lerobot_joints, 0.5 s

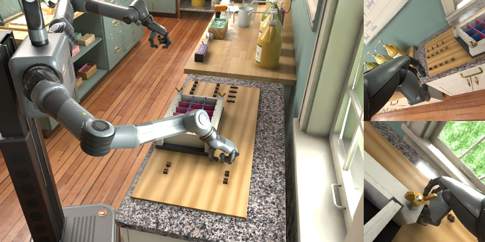R joints 52 62 -63 88 45 -55 63, 698 -308 17, 0 1 -100, 97 -22 0, 17, tips 17 23 108, 26 70 109, 6 43 74, -13 40 66. L joints 116 115 -114 129 83 -52 34, 522 363 217, 0 0 -100, -100 10 0, 9, tips 17 -29 108, 25 -64 109, 6 -44 75, -13 -40 67. Torso joints 688. Base. Camera 405 -1301 874, 11 83 -55, 99 -13 0
{"right_j1.pos": 52.0, "right_j2.pos": 62.0, "right_j3.pos": -63.3, "right_j4.pos": 88.1, "right_j5.pos": 45.0, "right_j6.pos": -55.0, "right_j7.pos": 62.9, "right_grip.pos": 18, "right_thumb_x.pos": 17.4, "right_thumb_y.pos": 23.0, "right_thumb_z.pos": 107.7, "right_index_x.pos": 26.1, "right_index_y.pos": 69.9, "right_index_z.pos": 108.9, "right_middle_x.pos": 5.6, "right_middle_y.pos": 43.4, "right_middle_z.pos": 74.4, "right_ring_x.pos": -13.1, "right_ring_y.pos": 40.0, "right_ring_z.pos": 66.2, "left_j1.pos": 115.7, "left_j2.pos": 114.6, "left_j3.pos": -114.0, "left_j4.pos": 129.0, "left_j5.pos": 83.3, "left_j6.pos": -51.9, "left_j7.pos": 33.9, "left_grip.pos": 9, "left_thumb_x.pos": 17.1, "left_thumb_y.pos": -28.6, "left_thumb_z.pos": 107.8, "left_index_x.pos": 25.5, "left_index_y.pos": -63.9, "left_index_z.pos": 108.9, "left_middle_x.pos": 5.6, "left_middle_y.pos": -44.1, "left_middle_z.pos": 74.5, "left_ring_x.pos": -13.1, "left_ring_y.pos": -40.2, "left_ring_z.pos": 66.5, "t1.pos": 688.1, "forward.pos": 0.0, "left.pos": 0.0, "turn_left.pos": 0.0}

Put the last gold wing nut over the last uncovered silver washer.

{"right_j1.pos": 52.2, "right_j2.pos": 61.7, "right_j3.pos": -65.0, "right_j4.pos": 87.3, "right_j5.pos": 44.6, "right_j6.pos": -53.7, "right_j7.pos": 63.9, "right_grip.pos": 18, "right_thumb_x.pos": 17.5, "right_thumb_y.pos": 22.8, "right_thumb_z.pos": 107.7, "right_index_x.pos": 25.7, "right_index_y.pos": 70.0, "right_index_z.pos": 108.8, "right_middle_x.pos": 5.6, "right_middle_y.pos": 43.7, "right_middle_z.pos": 73.8, "right_ring_x.pos": -13.3, "right_ring_y.pos": 40.1, "right_ring_z.pos": 65.6, "left_j1.pos": 115.7, "left_j2.pos": 114.5, "left_j3.pos": -114.0, "left_j4.pos": 128.9, "left_j5.pos": 83.4, "left_j6.pos": -51.9, "left_j7.pos": 33.9, "left_grip.pos": 9, "left_thumb_x.pos": 17.0, "left_thumb_y.pos": -28.7, "left_thumb_z.pos": 107.7, "left_index_x.pos": 24.9, "left_index_y.pos": -64.0, "left_index_z.pos": 108.8, "left_middle_x.pos": 5.6, "left_middle_y.pos": -44.1, "left_middle_z.pos": 74.6, "left_ring_x.pos": -13.1, "left_ring_y.pos": -40.2, "left_ring_z.pos": 66.6, "t1.pos": 687.6, "forward.pos": 0.0, "left.pos": 0.0, "turn_left.pos": 0.0}
